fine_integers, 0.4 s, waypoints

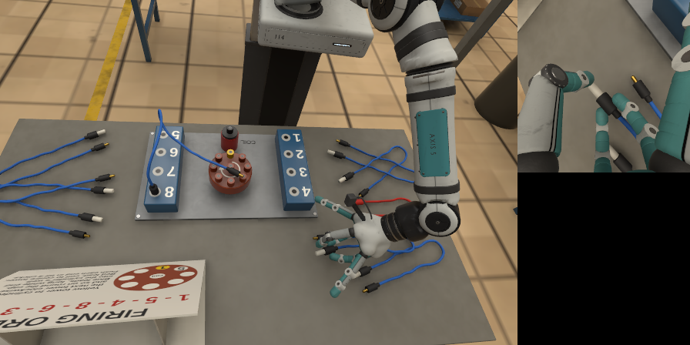R 695 105 870, 4 -62 -79, -5 79 -62, 38, tips 0 -33 147, 113 -37 129, 12 15 150, -19 21 149, -113 -37 129. Base. Camera 926 -144 1537, -54 9 -84, -2 99 12
69461,10501,87011,-966,29472,-10164,3798,0,-3320,14665,11281,-3665,12905,1245,1525,15010,-1857,2107,14862,-11284,-3651,12900,0,0,0

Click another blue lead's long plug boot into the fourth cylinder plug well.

69470,10473,86976,-969,29481,-10191,2594,0,-2320,14965,11262,-3710,12919,582,1345,14816,-1353,2044,14750,-11323,-3632,12936,-2,1,1
